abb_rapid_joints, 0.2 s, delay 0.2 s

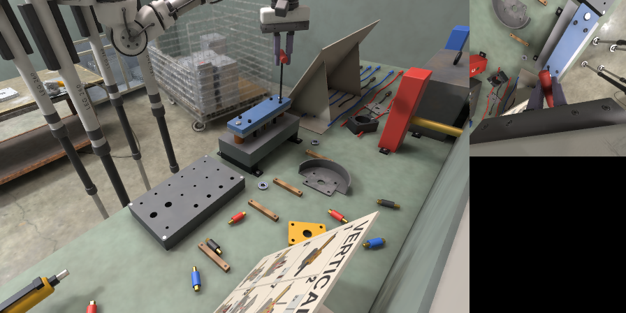R joints -61 108 78 99 71 97 19, 728 70 1108, 2 0 -100, -87 -49 -2, 16. Torso joints 668. Base. Camera 966 -596 1343, -41 67 -62, 87 48 -5
MoveAbsJ [-60.9,108.4,78.3,99.1,70.7,97.1,19.5], vmax, fine, tool0;
g_MoveTo 16.4;
Set_torso [668.3];
Set_base [0.0,0.0,0.0];

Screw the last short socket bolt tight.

MoveAbsJ [-61.1,108.0,78.7,99.6,71.2,96.6,19.4], vmax, fine, tool0;
g_MoveTo 0.2;
